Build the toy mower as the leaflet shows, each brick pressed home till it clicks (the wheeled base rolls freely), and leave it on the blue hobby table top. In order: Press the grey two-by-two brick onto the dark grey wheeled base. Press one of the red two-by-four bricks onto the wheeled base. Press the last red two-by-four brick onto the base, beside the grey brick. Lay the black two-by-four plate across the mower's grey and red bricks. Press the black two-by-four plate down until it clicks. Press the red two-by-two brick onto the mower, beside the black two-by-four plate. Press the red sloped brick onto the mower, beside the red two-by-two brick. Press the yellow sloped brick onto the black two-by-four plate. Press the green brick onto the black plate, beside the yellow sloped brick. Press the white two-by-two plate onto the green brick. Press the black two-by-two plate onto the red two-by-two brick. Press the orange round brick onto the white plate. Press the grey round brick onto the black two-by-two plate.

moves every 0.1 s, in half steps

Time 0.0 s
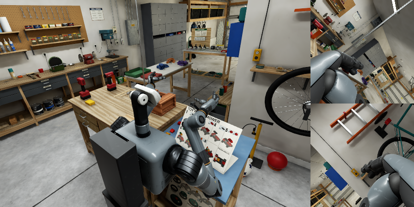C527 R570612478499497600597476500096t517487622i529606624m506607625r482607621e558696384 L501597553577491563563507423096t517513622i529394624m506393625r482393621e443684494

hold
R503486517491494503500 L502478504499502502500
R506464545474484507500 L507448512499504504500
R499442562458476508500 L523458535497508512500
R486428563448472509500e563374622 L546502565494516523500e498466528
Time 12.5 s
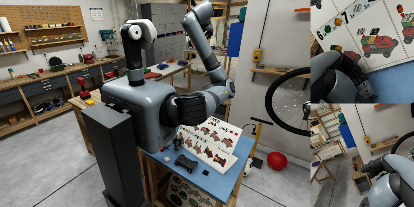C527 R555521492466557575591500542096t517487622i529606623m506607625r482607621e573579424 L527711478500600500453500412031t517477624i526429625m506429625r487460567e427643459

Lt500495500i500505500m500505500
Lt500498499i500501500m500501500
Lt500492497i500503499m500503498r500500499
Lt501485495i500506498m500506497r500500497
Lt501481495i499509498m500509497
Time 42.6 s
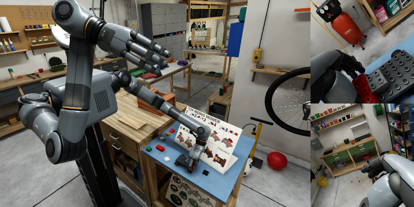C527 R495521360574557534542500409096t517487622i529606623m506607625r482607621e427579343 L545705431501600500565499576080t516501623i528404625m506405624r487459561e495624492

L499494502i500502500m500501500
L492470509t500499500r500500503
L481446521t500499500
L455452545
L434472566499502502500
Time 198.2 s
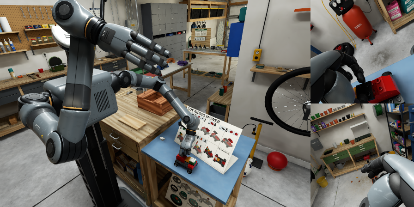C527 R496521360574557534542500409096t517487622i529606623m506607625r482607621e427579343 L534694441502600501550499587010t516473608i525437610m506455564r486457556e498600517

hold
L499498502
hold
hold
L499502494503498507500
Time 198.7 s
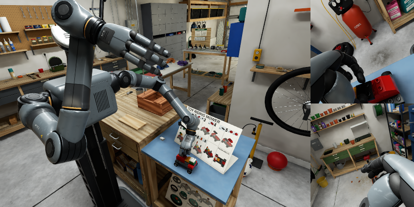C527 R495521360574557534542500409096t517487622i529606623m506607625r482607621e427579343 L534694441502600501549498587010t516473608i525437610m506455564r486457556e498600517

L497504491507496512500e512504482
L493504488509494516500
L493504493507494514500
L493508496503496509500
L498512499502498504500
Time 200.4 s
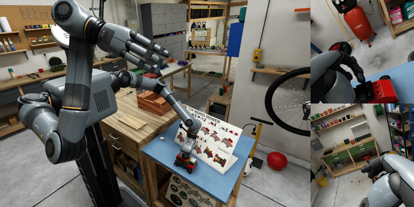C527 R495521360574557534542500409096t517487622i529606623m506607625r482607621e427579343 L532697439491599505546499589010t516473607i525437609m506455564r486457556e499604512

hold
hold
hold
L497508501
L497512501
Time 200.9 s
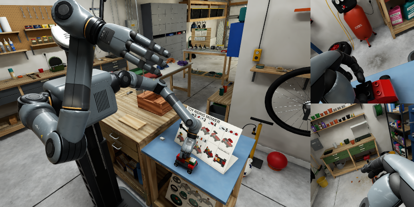C527 R495521360574557534542500409096t517487622i529606623m506607625r482607621e427579343 L532698439491599505546499589010t516473607i525436609m506455564r486457556e499604512

L497516501
L497518501
hold
hold
hold
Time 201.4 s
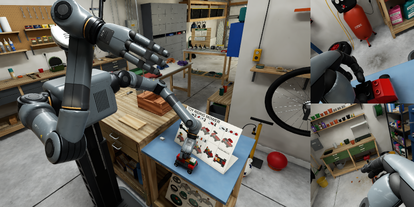C527 R495520360575557534542500409096t517487622i529606623m506607625r482607621e427579343 L533698439492600505546499589010t516473607i525436609m506455564r486457556e499605512

L497506501
L497502501
L497500501
hold
hold
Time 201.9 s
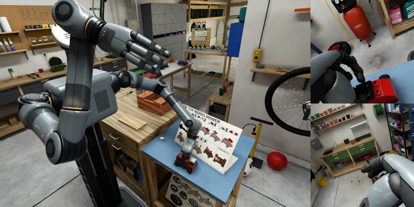C527 R495521360574557534542500409096t517487622i529606623m506607625r482607621e427579343 L532698439491599505546499589010t516473607i525436609m506455564r486457556e499604512

hold
hold
hold
Lt502496499i500507496
Lt499500500i500501500
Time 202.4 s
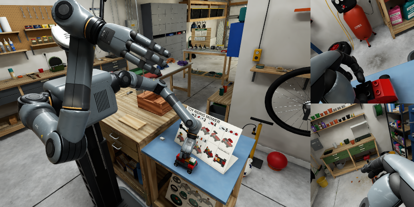C527 R495521360574557534542500409096t517487622i529606623m506607625r482607621e427579343 L532698439491599505546499589010t516473607i525436609m506455564r486457556e499604512

Lt500501500i500499500
Lt500502500i500498500
Lt500503500i500497500
Lt500504501i500496500
Lt500510501i501491500m500501504r500501504
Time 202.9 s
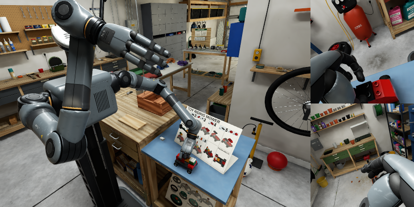C527 R495521360574557534542500409096t517487622i529606623m506607625r482607621e427579343 L532698439491599505546500589014t516475607i526433609m506455564r486457556e499604512

Lt501512502i501492500m500500506r500503506
Lt501511501m500500506r500502507
Lt501509500i500498500m500500506r500501506
Lm500501505r500500504
Lr500500503
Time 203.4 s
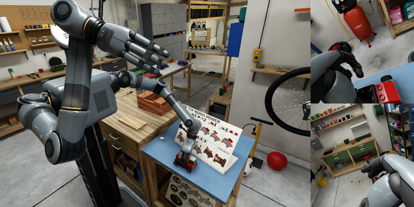C527 R495521360575557534542500409096t517487622i529606623m506607625r482607621e427579343 L532697439491599505546499589027t518484608i527425609m506456573r487460565e499604512

Lm500500502
hold
hold
L502500501t499504499
hold
L502502501t499502499
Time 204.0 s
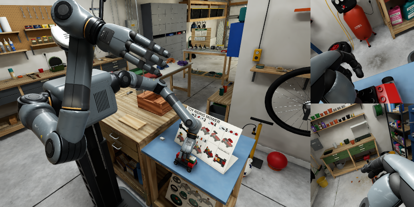C527 R495521360574557534542500409096t517487622i529606623m506607625r482607621e427579343 L532697439491599506546499589030t518487608i527425609m506456575r487460567e499604512

hold
Lt499500499
Lt499499499
Lt499503501i500496501
Lt500507506i501493505
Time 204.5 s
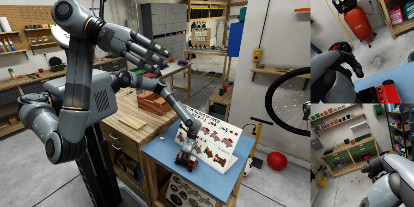C527 R495521360574557534542500409096t517487622i529606623m506607625r482607621e427579343 L532698439491599505546500589030t516486608i527424609m506456575r487460567e499604512

R500500500 L501500498t500508506
Lt500506505
L499506504t500506504i500499501
hold
hold
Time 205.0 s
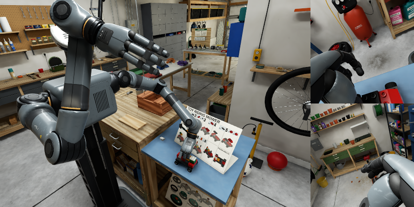C527 R494520360575557534542500409096t517487622i529606623m506607625r482607621e427579343 L532696438492600505546499589036t518490614i527418614m506456575r487460567e500604512

hold
Lt499506502
hold
hold
hold
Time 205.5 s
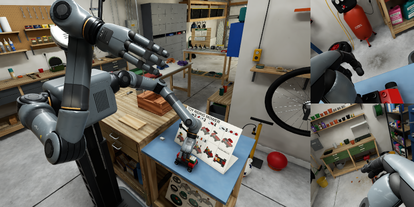C527 R494520360575557534542500409096t517487622i529606623m506607625r482607621e427579343 L532696438492600506546499589037t518491615i527418614m506456575r487460567e500603512

hold
Lt498505501
hold
L502502501t500498498
L499496502t501495498
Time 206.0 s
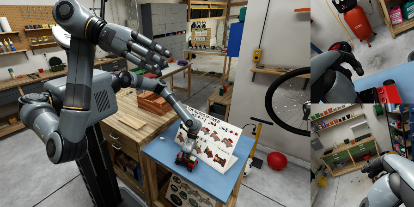C527 R496521360574557534542500409096t517487622i529606623m506607625r482607621e427579343 L532698439491599505546499589041t516494615i527418614m506456575r487460567e499604512

L498494503t501495497
R497500501 L499490502t501496498
R500500500 L500488500
L503488499
L502488501
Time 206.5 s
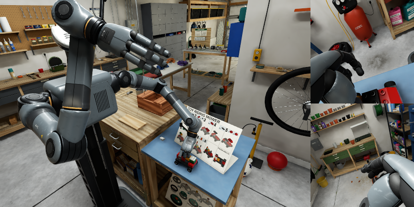C527 R495521360574557534542500409096t517487622i529606623m506607625r482607621e427579343 L532695439491599505546499589036t517489613i527418614m506456575r487460567e499603513

L500486500
L497486501
hold
L500498500
hold
hold
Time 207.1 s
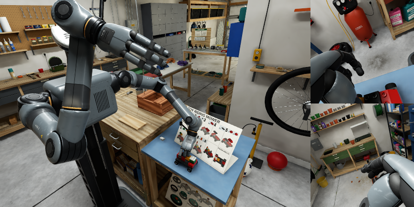C527 R495520360574557534542500409096t517487622i529606623m506607625r482607621e427579343 L532693439491599505546499589036t517489613i527418614m506456575r487460567e499601514

L508462496499498497500
L519426489497496493500
L547420476495494487500
L573434463490492479500
L595442453488490475500e518490481
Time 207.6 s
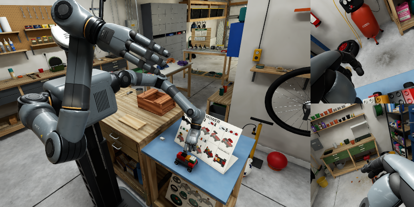C527 R495520360574557534542500409096t517487622i529606623m506607625r482607621e427579343 L542678435501600501542499591036t517489613i527418614m506456575r487460567e501595516

L598450451488490475500e521492473
L588458456491492477500e517502471
L570466465492494483500e515508471
L541480479495496489500
hold
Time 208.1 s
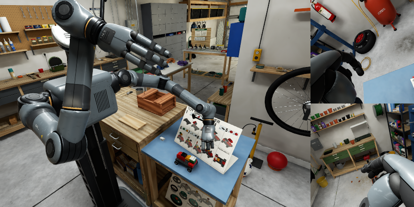C527 R495521360574557534542500409096t517487622i529606623m506607625r482607621e427579343 L563667424518598494535500594036t517489613i527418614m506456575r487460567e506595509

hold
hold
R500502500
R500510500e500510500 L500510500e500508500
R500524500e500524500 L500524500e500524500
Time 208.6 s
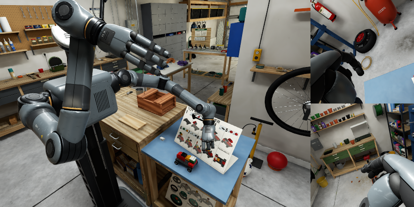C527 R495521360574557534542500409096t517487622i529606623m506607625r482607621e427579343 L563668424518598494535500594036t517489613i527418614m506456575r487460567e505595509

R500540500e500540500 L500540500e501538498
R500550500e498550499 L500550500e499546497
R500546500e500546500 L500546500e499544497
R500540500e500540500 L500540500e500540500
R500540500e500540500 L500540500e500540500
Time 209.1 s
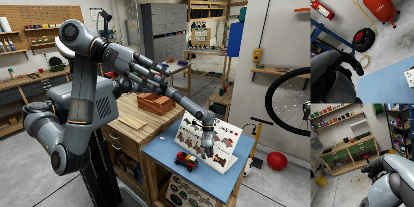C527 R495533360574557534542500409096t517487622i529606623m506607625r482607621e427591343 L563680424518598494535500594036t517489613i527418614m506456575r487460567e505606508

R498538499e500538500 L498538499e500540500
R498534499e502536501 L498534499e500538500
R500524500e503526499 L500526500e501532503
hold
hold
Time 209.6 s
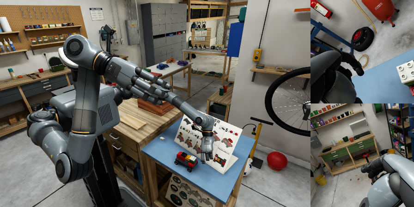C527 R495541360574557534542500409096t517487622i529606623m506607625r482607621e427599343 L563688424518598494535500594036t517489613i527418614m506456575r487460567e505615509

R497500501
hold
hold
L509466511500498500500t500496496i500504495
L523428523500496500500t500490495i499510495
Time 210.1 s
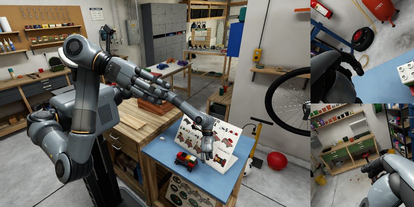C527 R495541360574557534542500409096t517487622i529606623m506607625r482607621e427599342 L564685425518598494535500594034t517488612i527419613m506456575r487460567e505614509

L533402537500492500500t500498500i500502500
L536396546501488503500t500496499i500504499m500500498r500500498
L542396555501486503500t500499498i500501498m500500501r500500501
L547402563501484503500m500500501r500500501
R500500500 L548412571501480503500t500498499i500503499r500500501e491448520
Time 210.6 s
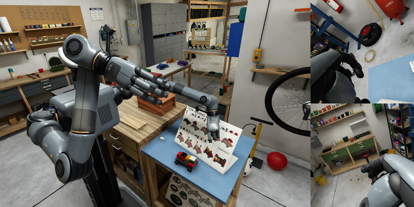C527 R495541360574557534542500409096t517487622i529606623m506607625r482607621e427599343 L574658438518598496524500597024t517482608i526426609m506456575r487460567e505600516

L550420580499478504500e493446517
L549430588499474504500t500494499i499507498m500500497r500500497e490452515
L548442597501472503500t500499500i500500501m500500499r500500499
L547460606501470503500t500497499i500503499m500500499
L548474612498468503500t500501500i500498501m500500502r500500502
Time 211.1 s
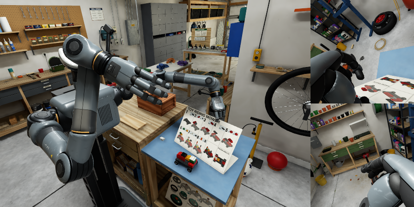C527 R495541360574557534542500409096t517487622i529606623m506607625r482607621e427599343 L587641463515599499500501600019t517478607i526430608m506456574r487460566e502588520

L544490617498464503500r500500501
L540502619501462503500t500501501m500500501
L534512617501460503500
L530520617498456503500
L527528617498454503500
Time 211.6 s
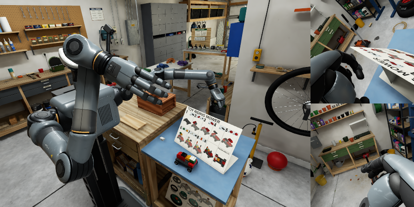C527 R495541360574557534542500409096t517487622i529606623m506607625r482607621e427599343 L598643494511599502465502593020t517479608i526429609m506456575r487460567e499587523

L523536617499452502500
L514544615499450502500e493500510
L508550614496448502500
L500554611497444501500
L492562608497444501500
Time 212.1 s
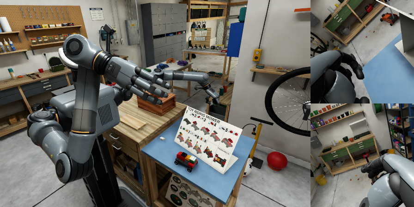C527 R495541360574557534542500409096t517487622i529606623m506607625r482607621e427599343 L601655525507600503425504566020t517479608i526429609m506456575r487460567e497589525

L481566603497444501500
L473572597497442501500
L463574591497442501500
L454578582498444499500
L444580576498446499500
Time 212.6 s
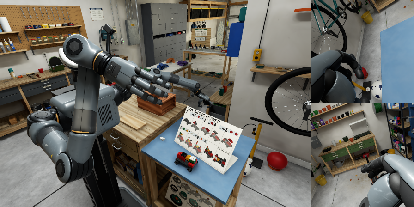C527 R495541360574557534542500409096t517487622i529606623m506607625r482607621e427599343 L593674551505600502402504519020t517479608i526429609m506456575r487460567e492589530

L440580568497448498500
L448568552497458498500
L459552535498470499500
L464544529500476500500
L463544526500476500500
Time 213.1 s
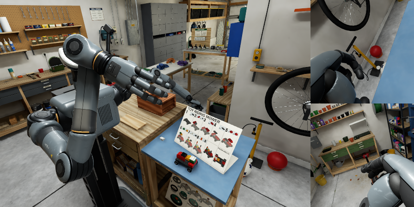C527 R495541360574557534542500409096t517487622i529606623m506607625r482607621e427599343 L580692564505600502402505483020t517479608i526429609m506456575r487460567e491589531

L464548524499478497500
L465550523499480497500
L470542519500486500500
L485518512
L493506507
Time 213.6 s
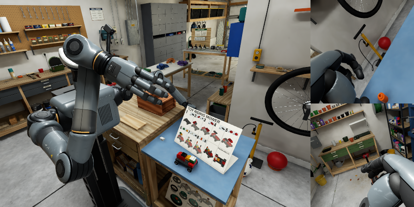C527 R495541360574557534542500409096t517487622i529606623m506607625r482607621e427599343 L573702568506600501405506469020t517479608i526429609m506456575r487460567e495592527

hold
hold
L502522489t500499500i500501500
L505548482t500496499i500504499m500500499r500500499
L504560483t500498500i500502500m500500499r500500501
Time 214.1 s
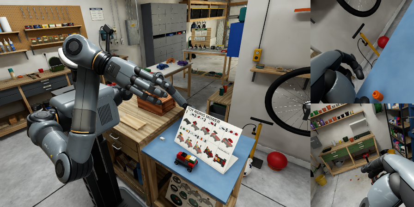C527 R495541360574557534542500409096t517487622i529606623m506607625r482607621e427599343 L573707566506600501405506470018t517477608i526430609m506456575r487460566e497596526

L502556494t500497499i500502499r500500499
L498540499t501494498i500505498m500500498r500500498
L497520501t500501500i500501500m500500501r500500501
L500504500t500497500i500504500m500500499r500500499
Lt499503501i500498501m500500502r500500501
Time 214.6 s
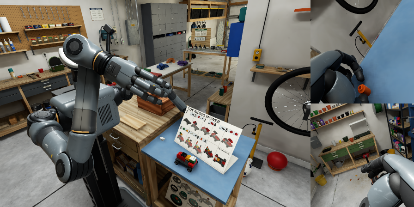C527 R495541360574557534542500409096t517487622i529606623m506607625r482607621e427599343 L574716565506600502405506469012t518474607i526434608m506456574r487460566e497605525

Li500498501m500500501
hold
Lt500498501i500502501
Lt500496500i499505500
Lt500495500
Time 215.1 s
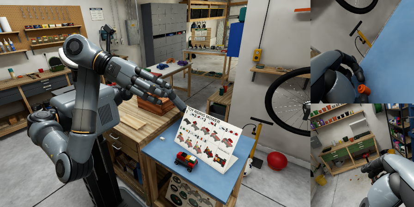C527 R495541360574557534542500409096t517487622i529606623m506607625r482607621e427599343 L574716565506600502405506469010t517473608i525436609m506456575r487460566e497605525

L500500500i499505500
Li499505500
Lt500498500i499505500
Lt500498500i499505500
Lt500500499i500501499
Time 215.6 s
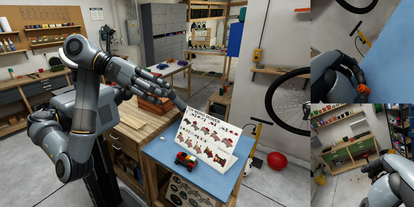C527 R495541360574557534542500409096t517487622i529606623m506607625r482607621e427599343 L574716565506600502405506469004t517470608i525442610m506456575r487460566e497605525

Lt501497498i500504497m500500498r500500498
Lt501493496i499506495m500500497r500500497
Lt501492497i499507496m500500497
Lt501491497i499508496m500500497r500500497
Lm500500497r500500497
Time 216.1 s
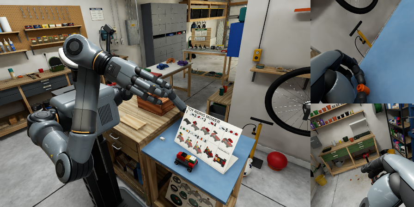C527 R495541360574557534542500409096t517487622i529606623m506607625r482607621e427599343 L574716565506600502405506469003t516469607i525443608m506456571r487460562e497605525

Li499509496m500500497r500500497
Lm500500497r500500497
L501494498
L511464495500502500500m500500497r500499497
L524428490500506500500
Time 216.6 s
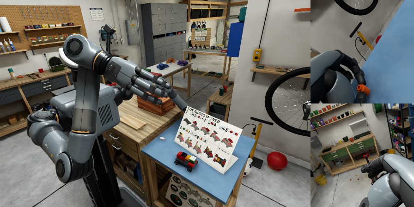C527 R495541361574557534542500409096t517487622i529606623m506607625r482607621e427599343 L576711565506600502405506471003t516469607i525443609m506456566r487459558e497603525

L537408484500514500500t503491497m500500497
L547404474500520500500m500499498r500499499
L555400469500524500500
L559398463499526502500
L560400458499526502500
